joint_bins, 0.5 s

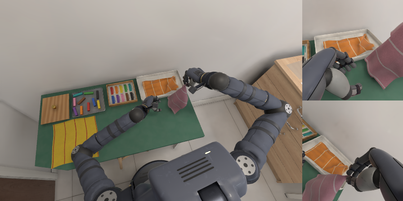R joints 85 65 -64 127 -114 80 -129, 501 -224 253, 15 2 -99, 97 18 15, 0, tips 15 39 124, 21 54 125, 4 55 125, -13 49 121, -27 51 109. L joints 51 26 -66 114 35 -60 85, 490 -82 88, -9 -65 -75, -99 13 1, 38, tips 15 -20 124, 21 -74 125, 4 -74 125, -13 -74 122, -28 -76 109. Torso joints 590. Base. Camera 110 106 924, 45 -16 -88, -28 -96 3

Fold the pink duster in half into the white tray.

132 127 131 130 129 132 131 0 128 128 128 128 128 128 128 128 128 128 128 128 128 128 128 122 132 132 129 131 142 127 106 128 129 128 128 128 128 128 127 128 128 128 128 128 128 128 128 128 128 128
